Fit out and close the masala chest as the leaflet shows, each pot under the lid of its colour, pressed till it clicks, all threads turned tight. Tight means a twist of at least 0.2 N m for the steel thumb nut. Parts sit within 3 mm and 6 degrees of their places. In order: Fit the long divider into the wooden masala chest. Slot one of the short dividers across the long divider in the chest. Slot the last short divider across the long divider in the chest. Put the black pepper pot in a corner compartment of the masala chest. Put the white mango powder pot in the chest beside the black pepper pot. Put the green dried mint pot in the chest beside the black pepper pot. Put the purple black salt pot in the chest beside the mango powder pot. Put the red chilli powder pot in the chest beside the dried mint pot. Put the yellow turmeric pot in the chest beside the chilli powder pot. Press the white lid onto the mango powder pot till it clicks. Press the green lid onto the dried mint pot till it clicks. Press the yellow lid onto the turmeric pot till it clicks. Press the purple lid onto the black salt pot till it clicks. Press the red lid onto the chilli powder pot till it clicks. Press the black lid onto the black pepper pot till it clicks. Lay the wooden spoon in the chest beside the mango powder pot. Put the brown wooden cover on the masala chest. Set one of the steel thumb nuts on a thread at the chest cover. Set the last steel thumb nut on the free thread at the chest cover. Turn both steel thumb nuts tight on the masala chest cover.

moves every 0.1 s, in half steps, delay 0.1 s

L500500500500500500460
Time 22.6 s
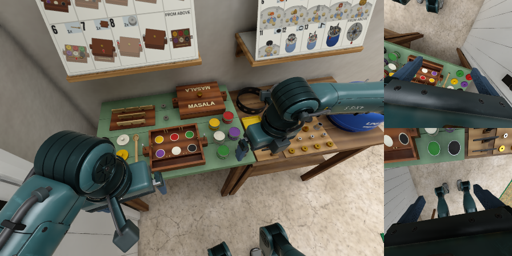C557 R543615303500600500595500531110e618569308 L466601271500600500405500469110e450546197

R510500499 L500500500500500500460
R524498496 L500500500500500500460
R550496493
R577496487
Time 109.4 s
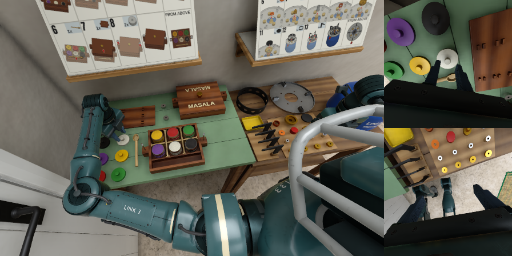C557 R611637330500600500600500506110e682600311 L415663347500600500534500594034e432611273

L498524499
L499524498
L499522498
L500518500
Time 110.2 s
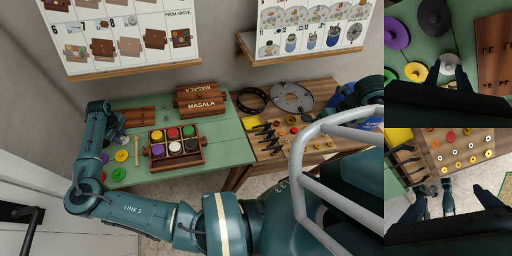C557 R611637330500600500600500506110e682600311 L415670346500600500534500594034e432613273

hold
hold
hold
hold
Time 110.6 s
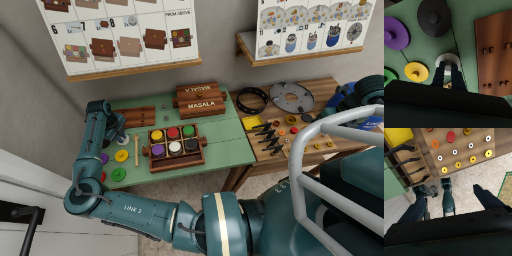C557 R611637330500600500600500507110e682600311 L415670346500600500534500594015e432613273

hold
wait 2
L502480501
L511458501
L535444499
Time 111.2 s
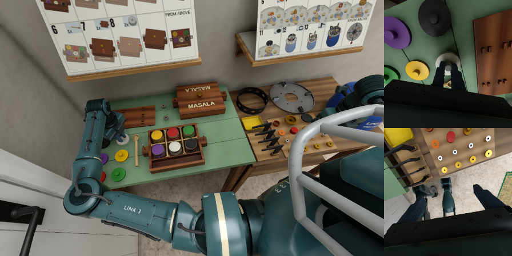C557 R611637330500600500600500506110e682600311 L415667346500600500534500594015e432613273

L557444497
L578454496
L591470492
L598478486
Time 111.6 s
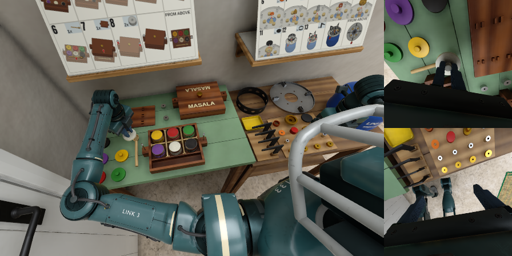C557 R611637330500600500600500506110e682600311 L429656346499600501534500594015e432611271

L599478484e501490498
L598480478
L597484476
L595488470
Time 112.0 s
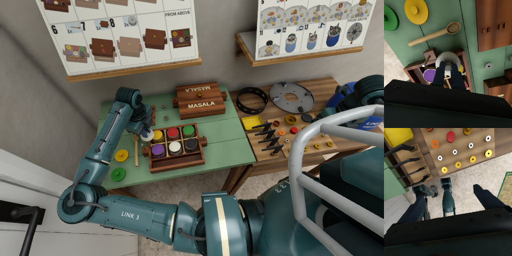C557 R611637330500600500600500506110e682600311 L450651342499600501534499594015e432610270

L596490466
L591492463
L584496465
L558512476
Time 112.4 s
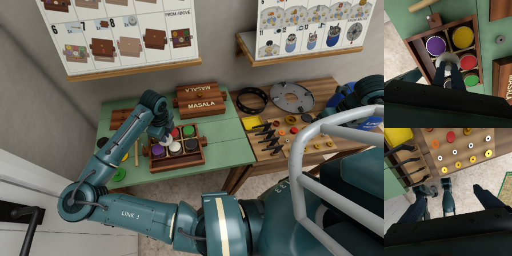C557 R611637330500600500600500506110e682600311 L470649335499600501534499594015e432609271

L532526487
L513520494
hold
hold
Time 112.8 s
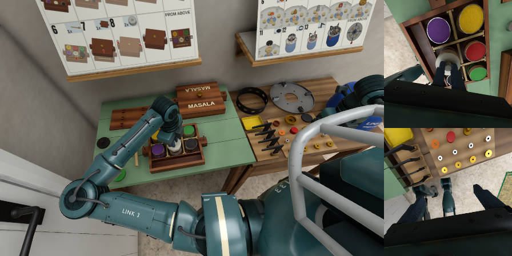C557 R611637330500600500600500507110e682600311 L477653332500600501534499594015e432609272

hold
L500502500
L500508500
L500512500
L501512502
L501510502
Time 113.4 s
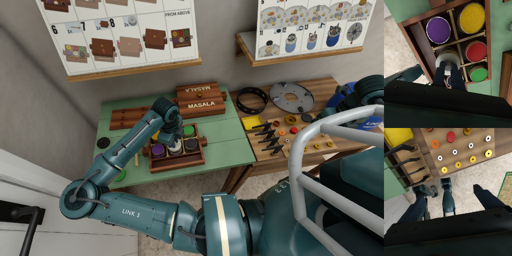C557 R611637330500600500600500506110e682600311 L477654332500600500534500594015e432610272

L500510500
L500512500
L500512500
L500512500
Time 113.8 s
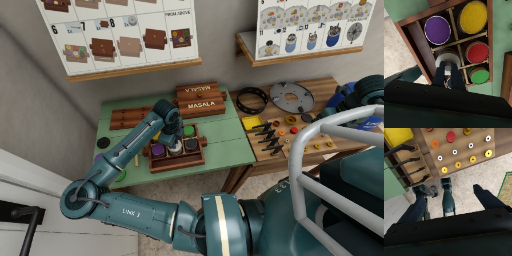C557 R611637330500600500600500506110e682600311 L477656332500600501534499594015e432610272

L500510500
L500510500
L500514500
L500518500
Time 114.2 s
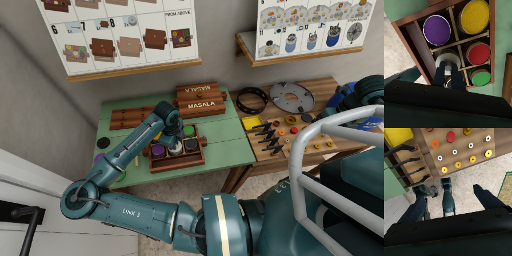C557 R611637330500600500600500506110e682600311 L477658332500600501534499594015e432611272

L500522500
L500500500
L500500500
hold
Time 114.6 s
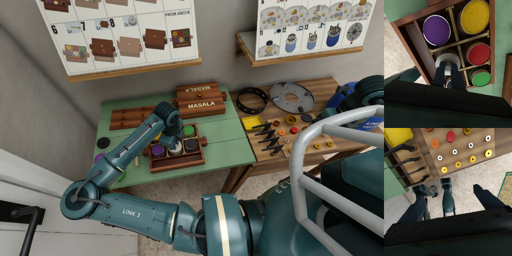C557 R611637330500600500600500506110e682600311 L477658332500600501534499594015e432611272

hold
hold
hold
L499500498500500500514
hold
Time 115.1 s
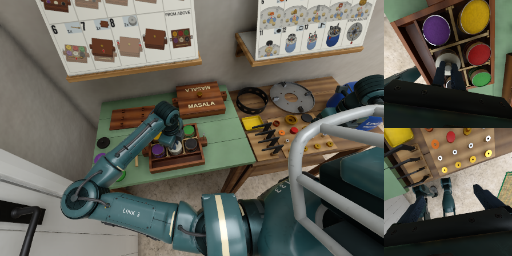C557 R611637330500600500600500506110e682600311 L477658333500600501534499594015e432611272

hold
hold
L500496500
L500486500
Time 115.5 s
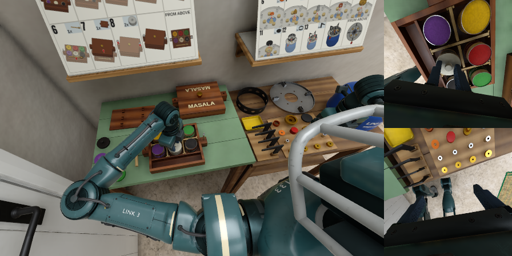C557 R611637330500600500600500506110e682600311 L477658332500600501534499594029e432611272

L493474498
L473466485
L448468470500500500506
L429488461
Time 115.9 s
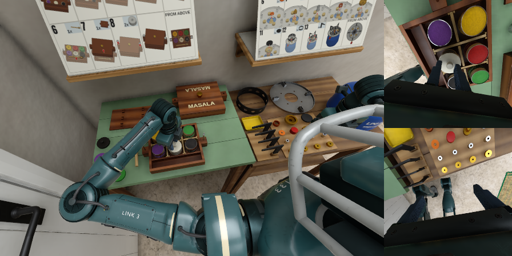C557 R611637330500600500600500506110e682600311 L474653331500600501534499594029e432611270

L418510456499500502500
L411518456
L409516456
L408516459
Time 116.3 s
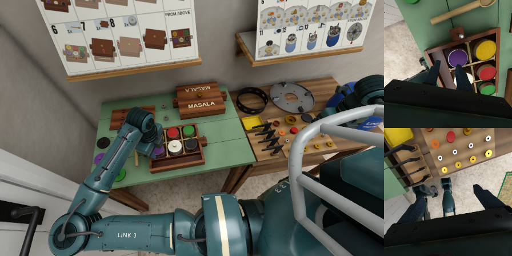C557 R611637330500600500600500507110e682600311 L457654322499600501534500594035e430615253

L409516462
L408514465e510516454
L408514467500500500500e510518460
L411514468e508510469
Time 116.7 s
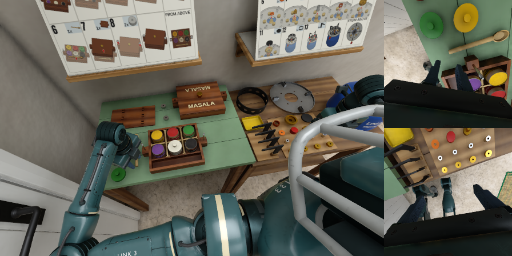C557 R611637330500600500600500506110e682600311 L437657313499600500534500594035e432618240

L420516472500500500500e506504478
L447522481e505504486
L473524491
hold
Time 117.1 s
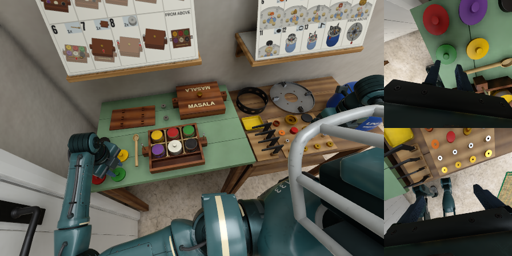C557 R611637330500600500600500506110e682600311 L420661307501600500534500594035e434620234

L498504501
hold
hold
L499510498
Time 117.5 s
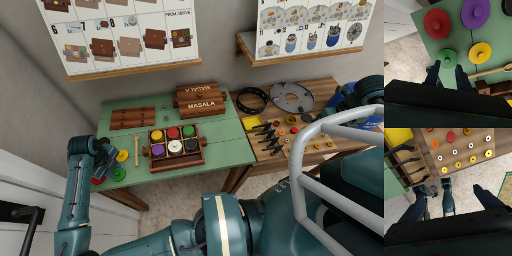C557 R611637330500600500600500507110e682600311 L419663307500600500534500594035e434620234

L499518498
L499524498
L500524500
L500522500
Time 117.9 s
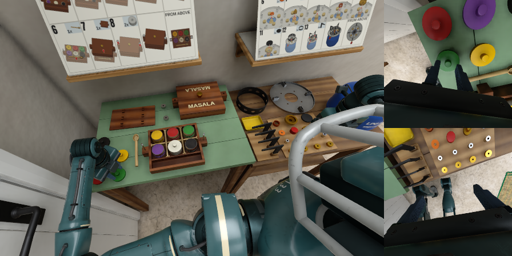C557 R611637330500600500600500506110e682600311 L419667306500600500534500594035e434620233

L500518500
L500512500
hold
hold
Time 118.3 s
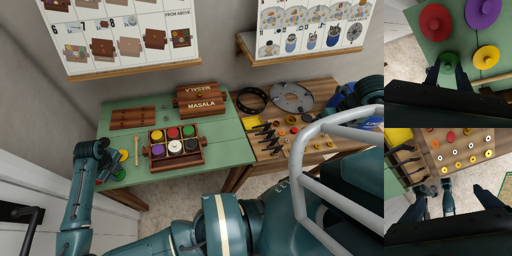C557 R611637330500600500600500506110e682600311 L419670306500600500534500594035e434620233

L500498500500500500474
hold
hold
hold
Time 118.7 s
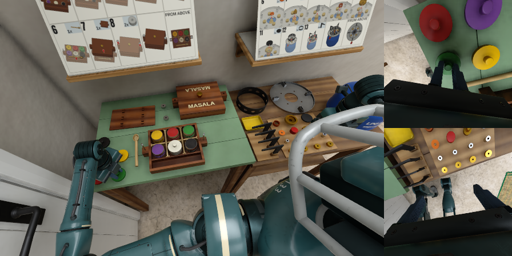C557 R611637330500600500600500506110e682600311 L419670306500600500534500594016e434620233

hold
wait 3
L502480501
L511460503
L534448511
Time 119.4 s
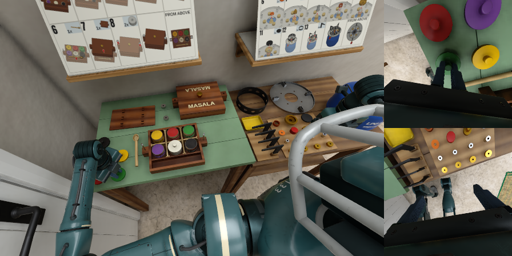C557 R611637330500600500600500507110e682600311 L419668306500600500534500594015e434620233

L557448520
L576456527e492500531
L587468530
L592474533
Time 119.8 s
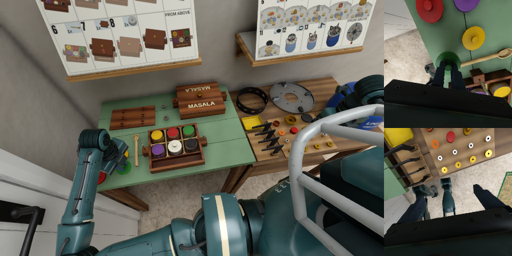C557 R611637330500600500600500506110e682600311 L430657310499600500534500594015e433619237

L594476533
L591478538
L588478542
L588482549
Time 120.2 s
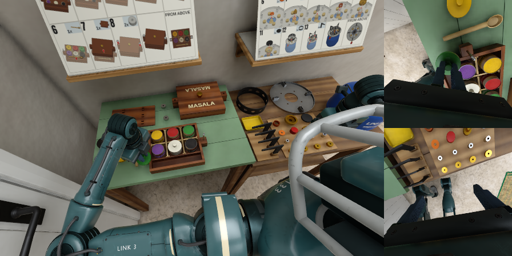C557 R611637330500600500600500506110e682600311 L450652318499600500534500594015e431616248

L585486554
L580492559
L575496565
L573498569e523472593
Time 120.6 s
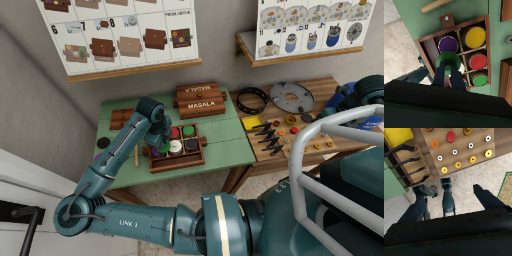C557 R611637330500600500600500506110e682600311 L469649330500600500534500594015e431611268

L569500572
L567500573
L561506566
L542516547
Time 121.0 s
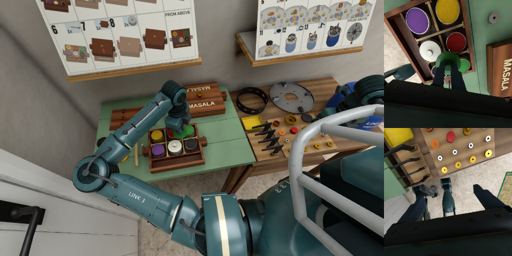C557 R611637330500600500600500506110e682600311 L484649346500600500534500594015e438606288

L521526525
L507520511
hold
hold
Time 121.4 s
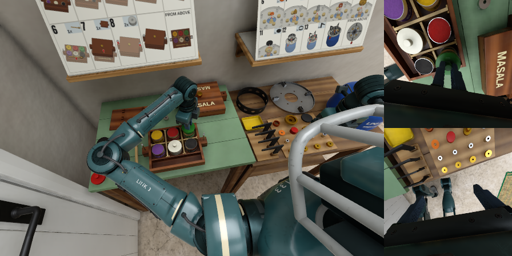C557 R611637330500600500600500507110e682600311 L491653352500600500534500594015e442606296

hold
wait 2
L500504500
L502508499
L502512499
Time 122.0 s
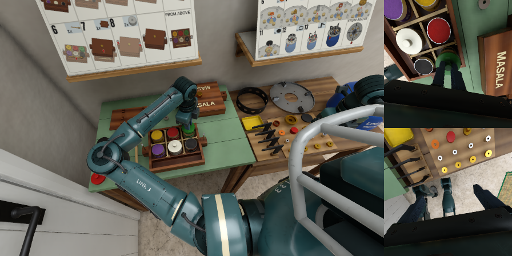C557 R611637330500600500600500506110e682600311 L491653353500600501534500594015e442606296

L500512500
L500512500
L500512500
L500512500
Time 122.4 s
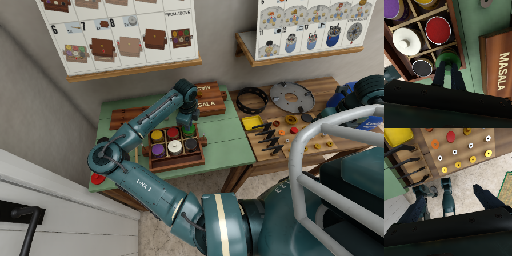C557 R611637330500600500600500506110e682600311 L491655353500600500534500594015e442607296

L500510500
L500510500
L500512500
L500512500
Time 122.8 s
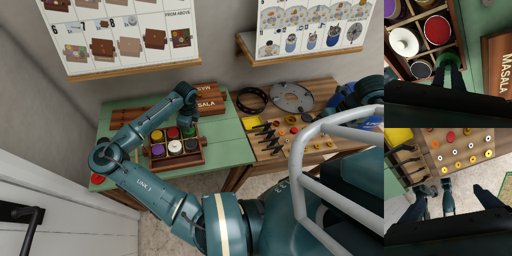C557 R611637330500600500600500506110e682600311 L491658353500600501534500594015e441608296

L500514500
L500520500
L500520500
L500502500
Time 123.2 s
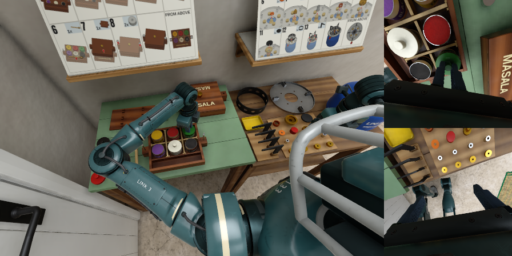C557 R611637330500600500600500507110e682600311 L491658353500600501534499594015e441608296

hold
hold
hold
hold
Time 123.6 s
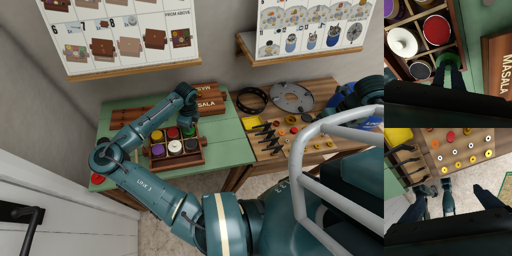C557 R611637330500600500600500506110e682600311 L491658353500600501534499594015e442608296

hold
L500502500498500501513
hold
hold
hold
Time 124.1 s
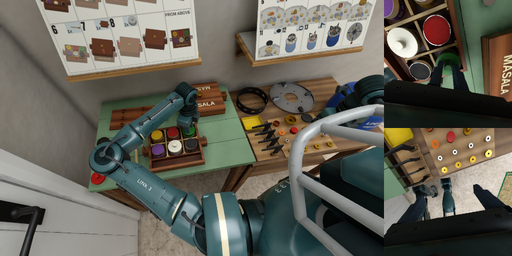C557 R611637330500600500600500506110e682600311 L491659353500600500534500594027e442608296

L499496498
L499486498
L496472499
L471460491
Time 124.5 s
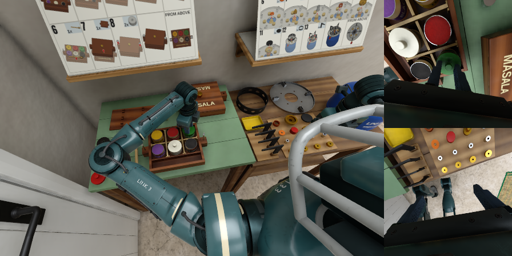C557 R611637330500600500600500507110e682600311 L491657352500600500534500594028e442608296

L441454481500500500506
L416464471
L402478466
L397484464
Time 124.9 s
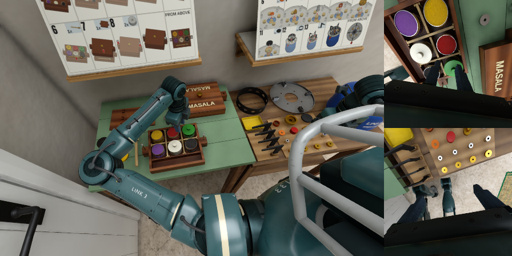C557 R611637330500600500600500507110e682600311 L479649349500600500534500594034e437607288

L395484464
L395488464
L396492466
L395496464
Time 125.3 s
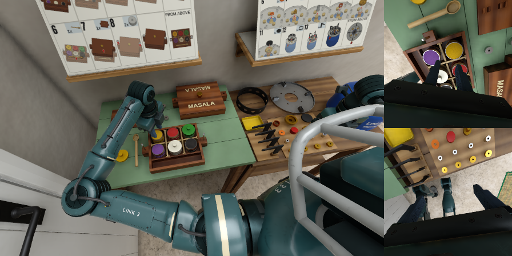C557 R611637330500600500600500506110e682600311 L457646341500600500534500594034e432610272

L395500464
L396506466
L397516466
L413542470
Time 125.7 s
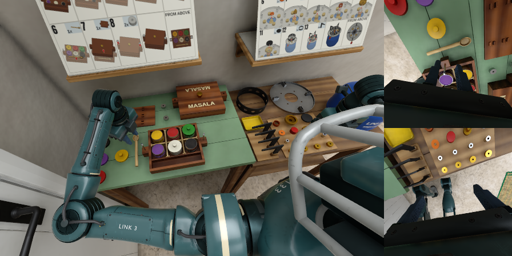C557 R611637330500600500600500506110e682600311 L434646333500600500534500594034e430613261

L432566477
L459574486
L482566495
L496540499502500499500
